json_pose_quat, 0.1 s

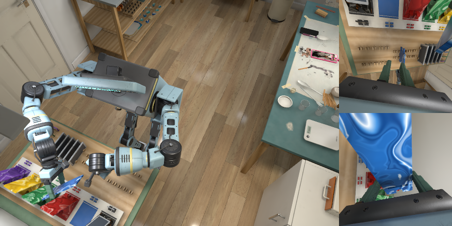R 668 -36 283, 57 35 -74, 73 20 66, 81. L 511 76 240, -5 -27 -96, -25 -93 27, 24. Base. Camera 726 548 1417, -47 -21 -86, -38 92 -1
{"right": {"position": [0.668, -0.036, 0.283], "rotation": [0.141, 0.540, 0.761, 0.332], "gripper": 0.081}, "left": {"position": [0.511, 0.076, 0.240], "rotation": [0.136, 0.982, -0.127, -0.010], "gripper": 0.024}, "base": [0.000, 0.000, 0.000]}

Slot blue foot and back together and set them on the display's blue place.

{"right": {"position": [0.660, -0.040, 0.291], "rotation": [0.092, 0.596, 0.732, 0.317], "gripper": 0.071}, "left": {"position": [0.487, 0.076, 0.228], "rotation": [0.084, 0.992, -0.088, -0.010]}}
